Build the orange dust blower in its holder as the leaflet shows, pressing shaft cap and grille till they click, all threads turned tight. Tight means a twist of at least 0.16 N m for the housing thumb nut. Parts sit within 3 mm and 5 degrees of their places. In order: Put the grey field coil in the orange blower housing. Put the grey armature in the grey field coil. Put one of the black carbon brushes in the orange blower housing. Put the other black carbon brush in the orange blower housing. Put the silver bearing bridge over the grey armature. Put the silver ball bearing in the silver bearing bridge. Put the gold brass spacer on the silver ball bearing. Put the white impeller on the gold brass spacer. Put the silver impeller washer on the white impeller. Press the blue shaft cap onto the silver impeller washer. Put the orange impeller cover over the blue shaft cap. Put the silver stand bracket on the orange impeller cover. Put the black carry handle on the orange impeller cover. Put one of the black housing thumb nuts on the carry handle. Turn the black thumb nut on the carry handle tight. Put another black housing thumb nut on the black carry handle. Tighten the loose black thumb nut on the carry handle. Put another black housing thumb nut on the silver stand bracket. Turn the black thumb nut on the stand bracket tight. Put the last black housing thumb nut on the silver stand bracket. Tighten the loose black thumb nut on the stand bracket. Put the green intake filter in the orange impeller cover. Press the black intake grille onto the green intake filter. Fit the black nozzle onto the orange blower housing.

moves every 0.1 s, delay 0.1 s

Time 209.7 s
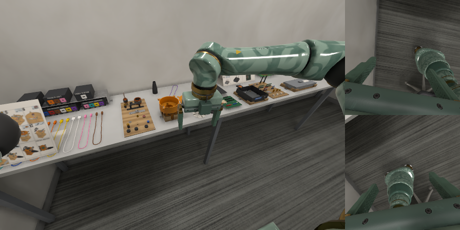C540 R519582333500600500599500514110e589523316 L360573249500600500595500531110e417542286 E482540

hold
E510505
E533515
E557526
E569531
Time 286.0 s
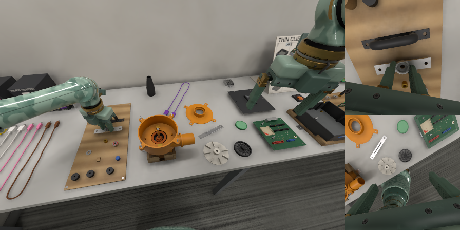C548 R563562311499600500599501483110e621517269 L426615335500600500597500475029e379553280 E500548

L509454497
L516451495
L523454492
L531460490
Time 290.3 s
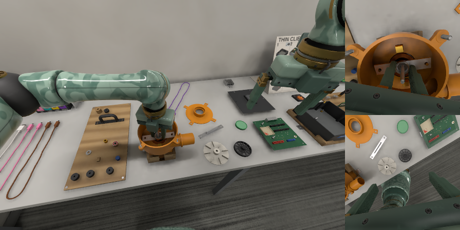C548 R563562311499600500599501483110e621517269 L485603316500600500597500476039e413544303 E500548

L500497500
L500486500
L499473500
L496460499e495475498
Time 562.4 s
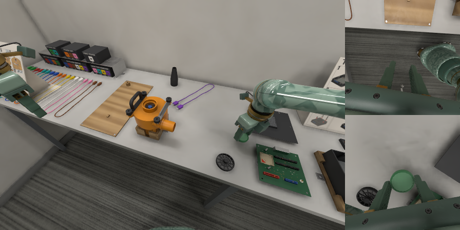C548 R563609325500600500590500544051e618540279 L399571316500600500587500450030e363534255 E500548

R453478511500497500500
R450480511500496500500
R450480510500496500500
R450480511501496500500
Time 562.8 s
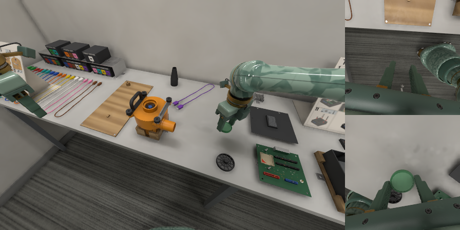C548 R543600329501600499587500549051e603535292 L399571316500600500587500450030e363534255 E500548

R450480511501496501500
R450480511501496501500
R450480511500496500500
R451480510500496500500
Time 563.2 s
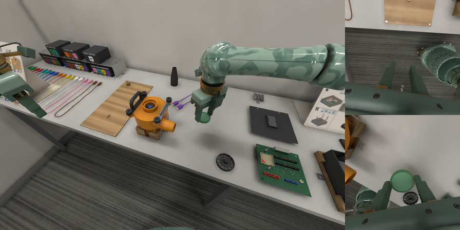C548 R521591334501600499584500554051e584529302 L399571316500600500587500450030e363534255 E500548

R451481510501496501500
R450480511501496501500
R451480511501496500500
R450480511501496500500
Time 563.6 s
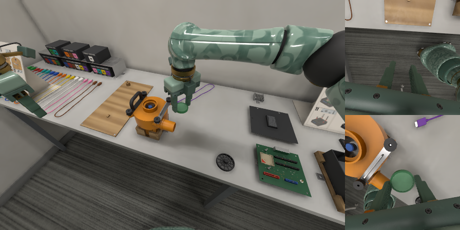C548 R499583338501600499581500559051e563525306 L399571316500600500587500450030e363534255 E500548

R450480511501496501500
R451481510501496501500
R454484510501497500500
R468497507501498500500
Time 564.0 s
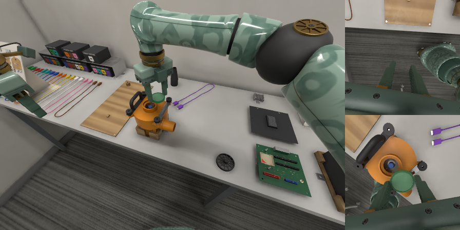C548 R478575343501600499577500563051e538524303 L399571316500600500587500450030e363534255 E500548

R483509504
R495509503501499501500
R499503501
hold
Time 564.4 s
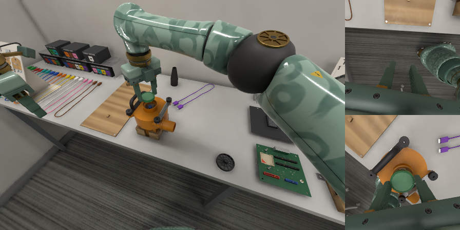C548 R473578344500600500576500565051e532527302 L399571316500600500587500450030e363534255 E500548

hold
R501501499
R502503499
R502505498
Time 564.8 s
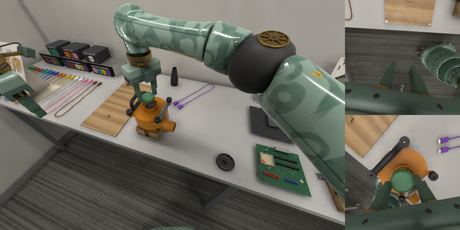C548 R473579344500600500576500565051e533527302 L399571316500600500587500450030e363534255 E500548

R502505498
R502505498
R501505499
R501505500
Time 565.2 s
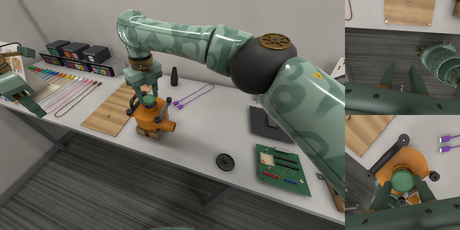C548 R474581343500600500576500565051e534528303 L399571316500600500587500450030e363534255 E500548

R500505500
R500505499
R500505499
R501505499
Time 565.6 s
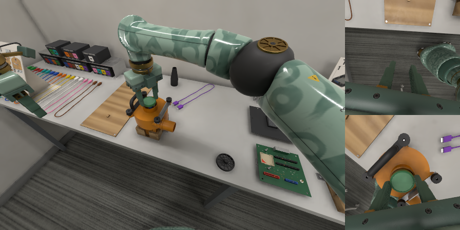C548 R474584343500600500576500565051e534529303 L399571316500600500587500450030e363534255 E500548

R501505499
R500505500
R500505500
R500504499
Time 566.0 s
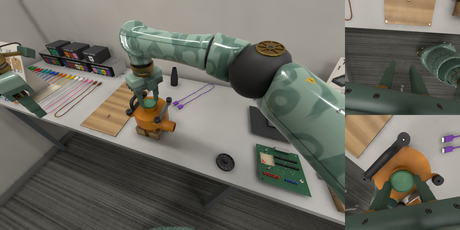C548 R474586343500600500576500565051e534531303 L399571316500600500587500450030e363534255 E500548

hold
hold
R500501499500500499510
R500501499500500499507
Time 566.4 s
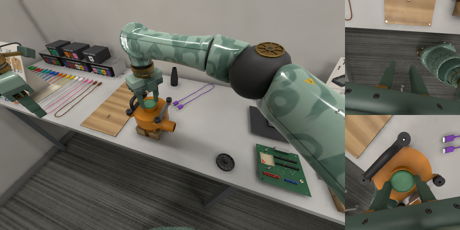C548 R474586343500600500577500564055e534531303 L399571316500600500587500450030e363534255 E500548

R500501499
hold
R502497500
R504486498
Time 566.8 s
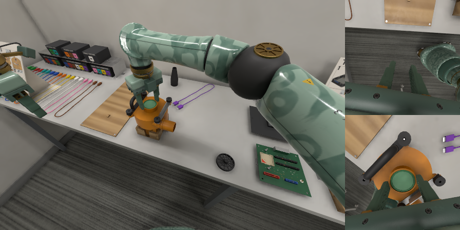C548 R474586343501600500576500564058e534531303 L399571316500600500587500450030e363534255 E500548

R512479494500500500496
R526485484
R539497476500500500496
R546504473
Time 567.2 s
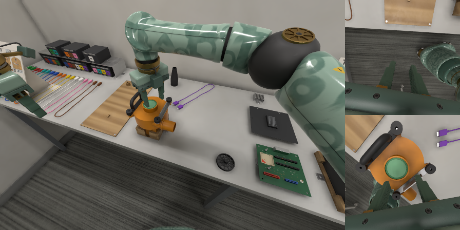C548 R484581337500600501576499564050e549525306 L399571316500600500587500450030e363534255 E500548

R547508473499500500496
R546509472
R546509472499500500496
R547509472
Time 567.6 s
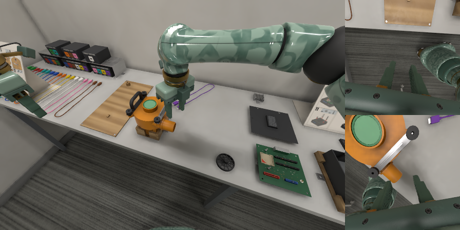C548 R504584326500600501576499565042e573524304 L399571316500600500587500450030e363534255 E500548

R547510472498500499497
R546510472
R546510472499500500496
R546510472
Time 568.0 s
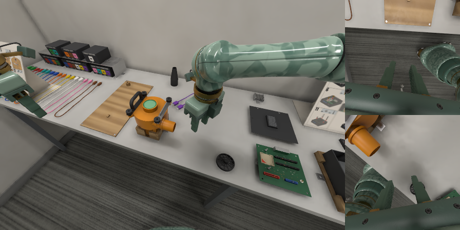C548 R524589314500600501576500565035e594526297 L399571316500600500587500450030e363534255 E500548

R546512472499500499495
R543519474
R537527477
R528536483499500500500
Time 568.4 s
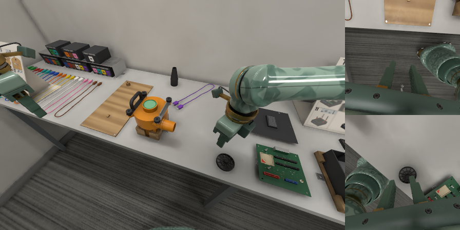C548 R542597304500600501576499564030e611532286 L399571316500600500587500450030e363534255 E500548

R519541488
R509535494
R503523498
R500510499
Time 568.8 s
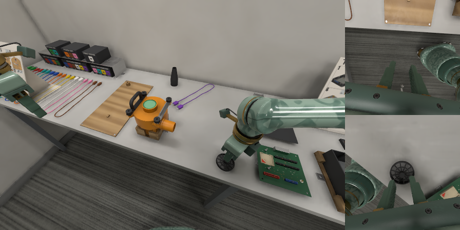C548 R547612301500600500577500564030e615541282 L399571316500600500587500450030e363534255 E500548

hold
R500500499
hold
R500502500
R500509499
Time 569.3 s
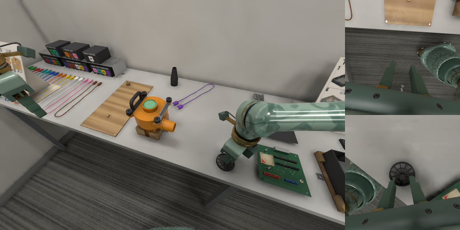C548 R547612301500600500577500564030e615542283 L399571316500600500587500450030e363534255 E500548

R500516499
R500517499
R500514499
R500507500
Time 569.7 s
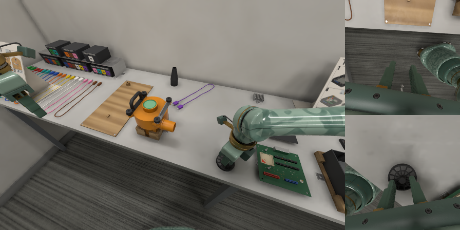C548 R547619301500600500577500564030e614546283 L399571316500600500587500450030e363534255 E500548

R500502500
hold
hold
R500499499500500500470
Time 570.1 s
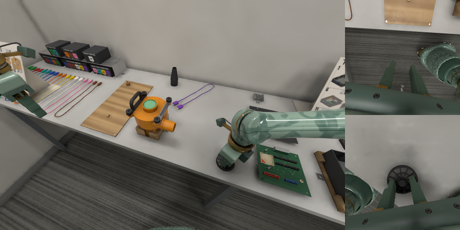C548 R547620301500600500577500564030e614546283 L399571316500600500587500450030e363534255 E500548

hold
hold
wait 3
R500488500
R500476500
